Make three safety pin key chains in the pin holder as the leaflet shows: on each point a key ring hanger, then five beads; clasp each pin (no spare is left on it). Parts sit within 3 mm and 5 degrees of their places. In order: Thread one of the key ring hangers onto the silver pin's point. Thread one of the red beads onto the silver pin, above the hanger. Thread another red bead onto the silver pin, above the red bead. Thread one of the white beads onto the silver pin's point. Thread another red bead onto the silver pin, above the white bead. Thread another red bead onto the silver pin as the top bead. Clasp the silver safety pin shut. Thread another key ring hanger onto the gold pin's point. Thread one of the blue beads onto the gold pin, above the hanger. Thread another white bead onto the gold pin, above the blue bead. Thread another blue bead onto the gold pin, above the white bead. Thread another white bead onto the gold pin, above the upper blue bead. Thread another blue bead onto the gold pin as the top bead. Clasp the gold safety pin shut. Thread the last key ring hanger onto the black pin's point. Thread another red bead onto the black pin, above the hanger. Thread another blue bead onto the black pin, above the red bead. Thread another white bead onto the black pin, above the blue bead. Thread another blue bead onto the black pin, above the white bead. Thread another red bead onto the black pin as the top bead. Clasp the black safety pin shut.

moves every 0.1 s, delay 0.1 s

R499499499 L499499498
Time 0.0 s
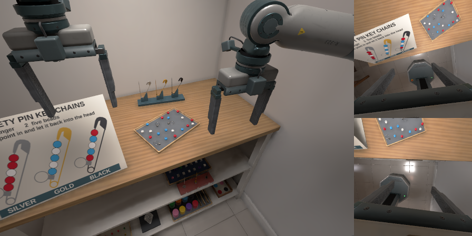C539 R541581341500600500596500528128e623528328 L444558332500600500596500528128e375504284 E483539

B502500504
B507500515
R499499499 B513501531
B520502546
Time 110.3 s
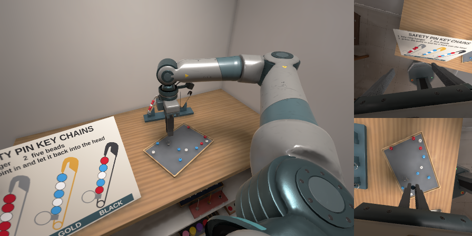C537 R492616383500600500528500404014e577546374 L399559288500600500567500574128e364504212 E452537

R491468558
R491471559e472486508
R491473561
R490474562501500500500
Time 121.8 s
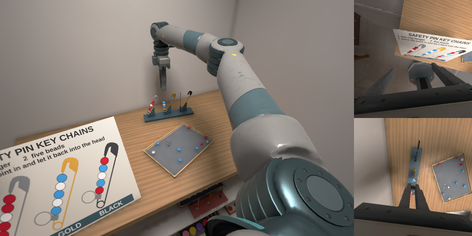C537 R483599446500600500528500404014e538539381 L399559288500600500568500574128e365504211 E452537

hold
hold
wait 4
R500505498
R500512497
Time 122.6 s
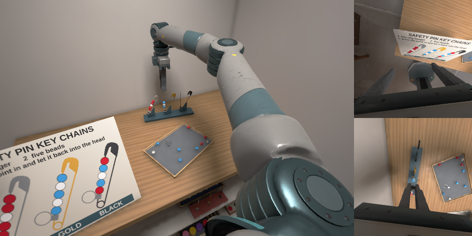C537 R483600446500600500528500404014e538539381 L399559288500600500567500574128e365504211 E452537

R501516497
R501515498
R501514498
R500513498
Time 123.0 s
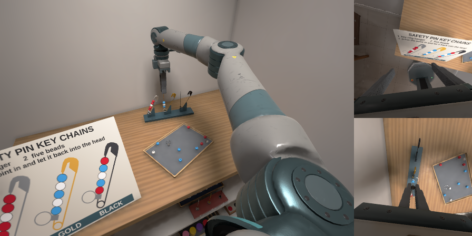C537 R483604446500600500528500404014e539541381 L399559288500600500567500574128e365504211 E452537

R500516498
R500519498
R500522498
R500522498
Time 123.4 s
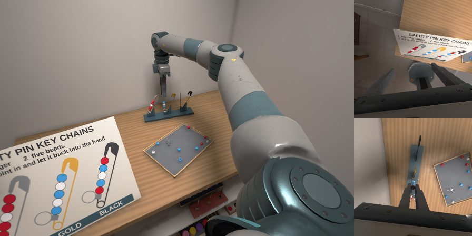C537 R483610446500600500528500404014e539544381 L399559288500600500567500574128e365504211 E452537

R500518498
R500513498
R500507499
hold
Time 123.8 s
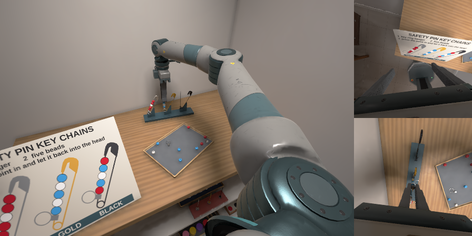C537 R483616446500600500528500404014e540547382 L399559288500600500567500574128e365504211 E452537

hold
hold
hold
R500498498500500500507
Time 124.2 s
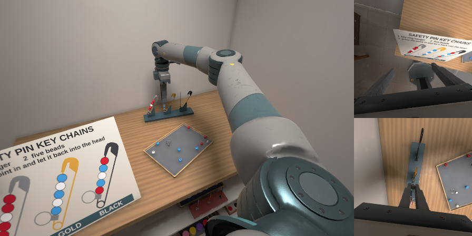C537 R483617446500600500528500404014e539547382 L399559288500600500567500574128e365504211 E452537

hold
hold
hold
R501493498
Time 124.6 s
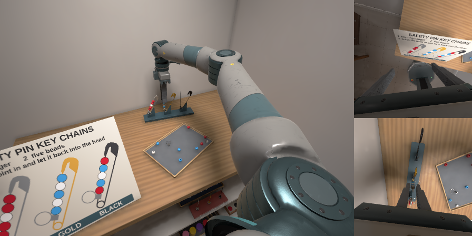C537 R483617446500600500528500404021e539547382 L399559288500600500567500574128e365504211 E452537

R501485498
R501473498
R500461498
R501452493e497478498
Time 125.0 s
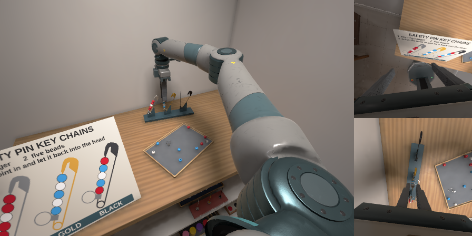C537 R483613446500600500528500404021e540546381 L399559288500600500567500574128e365504211 E452537

R504448484e508475497
R509458469e526478496
R515476453e545491495
R518496440e554501494
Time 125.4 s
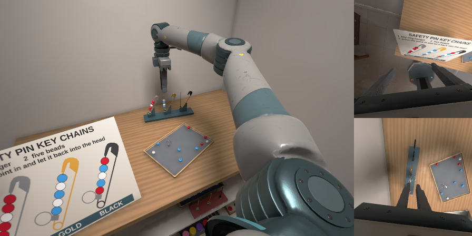C537 R485598439500600501528501404021e547538380 L399559288500600500567500574128e365504211 E452537

R520510433
R520518431
R520523430
R520526430
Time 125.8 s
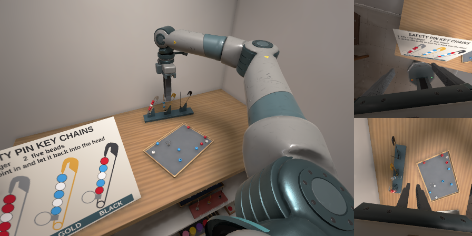C537 R491602418500600501528501404021e566541377 L399559288500600500568500574128e364504211 E452537

R520528430
R520530431
R520532433
R519538437
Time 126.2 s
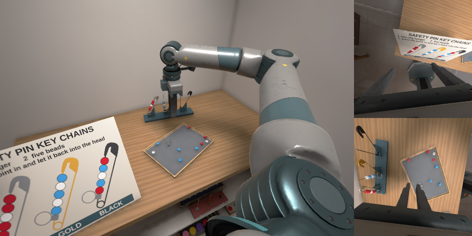C537 R496610400500600501528501404021e576545374 L399559288500600500567500574128e364504211 E452537

R517544442
R513550452e515512493
R510550465
R506545479
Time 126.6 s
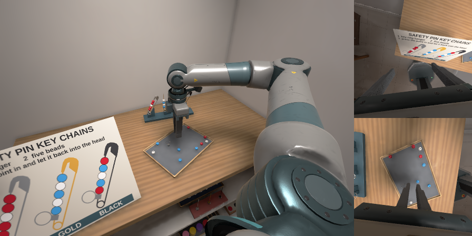C537 R502627382500600501528501404021e585551370 L399559288500600500567500574128e364504211 E452537

R503535489
R501524494
R500513497
R500506498
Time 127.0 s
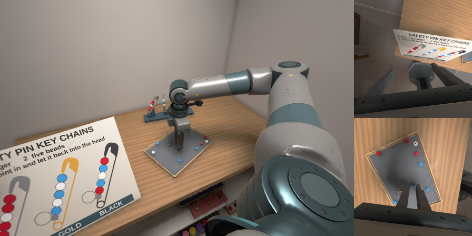C537 R502636379500600500528500404021e586553370 L399559288500600500567500574128e364504211 E452537

R500502499
hold
hold
hold
hold
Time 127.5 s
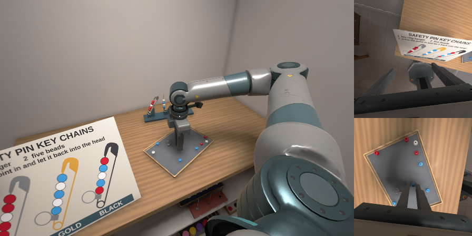C537 R502637379500600500528500404021e586553370 L399559288500600500567500574128e364504211 E452537

R500506499
R500513499
R500516499
R500513499
hold
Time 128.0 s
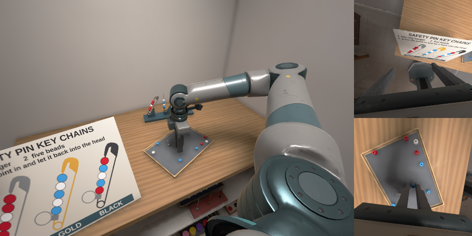C537 R502640379500600500528500404021e585554371 L399559288500600500567500574128e364504211 E452537

hold
hold
hold
R500499498500500500491
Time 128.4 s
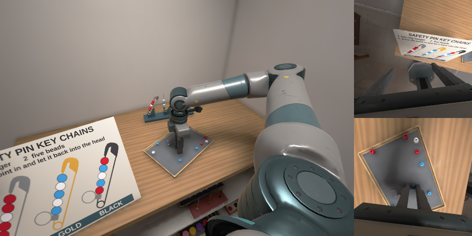C537 R502642379500600500528500404021e585555371 L399559288500600500567500574128e364504211 E452537

hold
hold
R500499499500500500497
R501494499
R501486499
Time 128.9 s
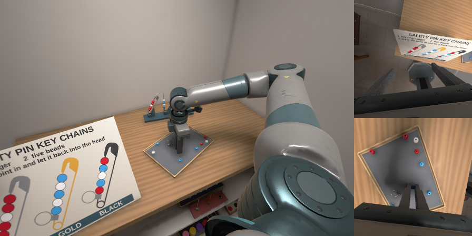C537 R502642379500600500528500404014e585555371 L399559288500600500567500574128e364504211 E452537

R500471500
R499456502
R496444509
R493437519e492484503
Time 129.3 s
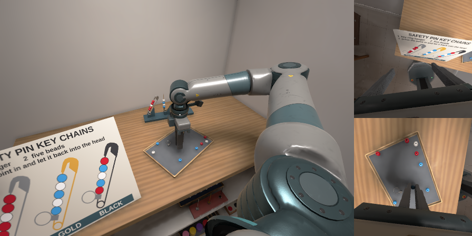C537 R502633380500600500528500404014e586553370 L399559288500600500567500574128e364504211 E452537

R490439531e486481506
R487445543
R484453552
R482459558
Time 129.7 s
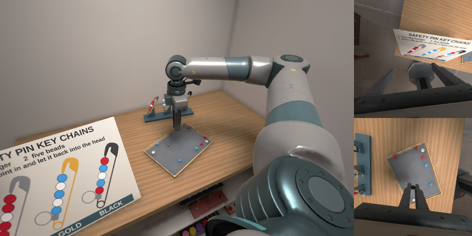C537 R499615390500600499528500404014e583548371 L399559288500600500567500574128e364504211 E452537

R481463562
R481467563
R481469565e453482513
R480472566
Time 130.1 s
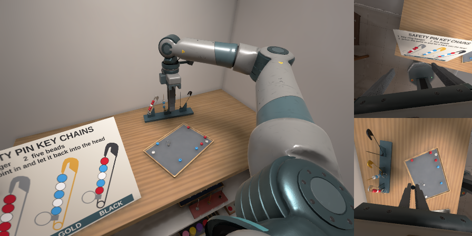C537 R492602413500600498528498404014e569542376 L399559288500600500567500574128e364504211 E452537

R480475567
R479479568
R481487565
R483496557
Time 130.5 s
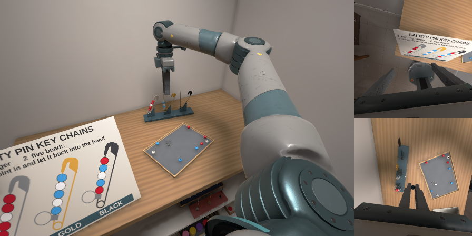C537 R486595434499600498528498404014e551537380 L399559288500600500567500574128e365504211 E452537

R488505543
R493512526
R497514513
R499511505
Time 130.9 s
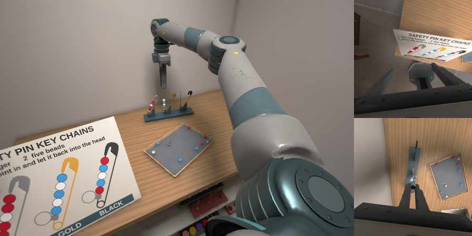C537 R483597445500600498528498404014e539537380 L399559288500600500567500574128e365504211 E452537

R500506501
R500502499502500500500
hold
hold
